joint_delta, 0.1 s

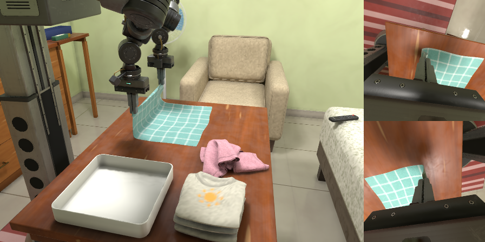R joints 75 1 -119 114 -69 -25 119, 309 -56 106, -1 0 -100, -99 12 1, 2. L joints 73 41 -116 122 -63 -30 70, 339 273 106, -1 0 -100, 99 -12 -1, 2. Torso joints 857. Camera 615 -944 510, -13 89 -44, 99 15 0

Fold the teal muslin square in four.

R523514516497499529481498 L526494512490482539503498
